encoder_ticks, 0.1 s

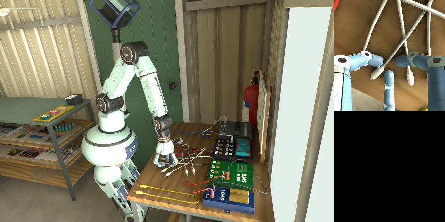R joints 20 31 127 8 17 51, 346 -130 2, -1 1 -100, 21 -98 -1, 24, tips 0 -20 133, 17 10 133, -18 10 132. Torso joints 299. Base. Camera 714 -1019 711, -33 86 -39, 94 32 -9
2272,2399,3493,2139,2241,2623,24,0,-20,133,17,10,133,-18,10,132,299,0,0,2048

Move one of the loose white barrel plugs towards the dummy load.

2272,2403,3494,2143,2235,2620,24,0,-20,133,17,10,133,-18,10,133,299,0,0,2048
